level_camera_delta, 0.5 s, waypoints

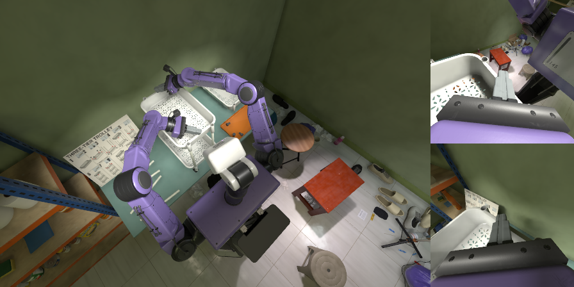R -330 800 715, -90 44 4, 4 -1 100, 0. L -100 808 456, 89 45 -2, -3 2 -100, 0. Base. Camera 1259, -2 90 44, 100 2 0

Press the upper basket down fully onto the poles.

R497515504499500498500 L498531504499500501500 B500500500
